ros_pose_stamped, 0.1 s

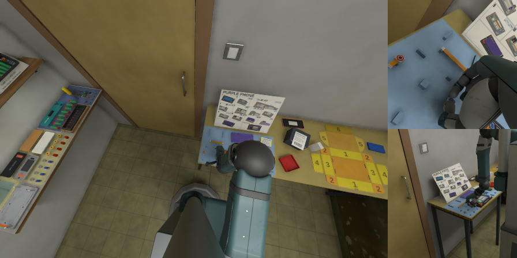R 54 466 7, 1 0 -100, 1 100 0, 2, tips 18 33 106, 18 56 109, 7 43 74. Base. Head 100 66. Camera -71 232 908, -7 40 -91, 98 18 0
pose: {position: {x: 0.0535, y: 0.4664, z: 0.0070}, orientation: {x: 0.003, y: 1.000, z: 0.000, w: 0.005}}
gripper: {position: 0.0019}
thumb: {thumb_x: 0.0175, thumb_y: 0.0327, thumb_z: 0.1064}
index: {index_x: 0.0185, index_y: 0.0559, index_z: 0.1086}
middle: {middle_x: 0.0067, middle_y: 0.0434, middle_z: 0.0738}
base: {forward: 0.0000, left: 0.0000, turn_left: 0.000}
head: {pan: 1.752, tilt: 1.151}

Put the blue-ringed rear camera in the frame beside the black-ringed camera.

pose: {position: {x: 0.0536, y: 0.4663, z: 0.0065}, orientation: {x: 0.002, y: 1.000, z: 0.000, w: 0.004}}
gripper: {position: 0.0005}
thumb: {thumb_x: 0.0185, thumb_y: 0.0357, thumb_z: 0.1054}
index: {index_x: 0.0193, index_y: 0.0534, index_z: 0.1060}
middle: {middle_x: 0.0067, middle_y: 0.0434, middle_z: 0.0708}
base: {forward: 0.0002, left: 0.0000, turn_left: -0.001}
head: {pan: 1.749, tilt: 1.150}
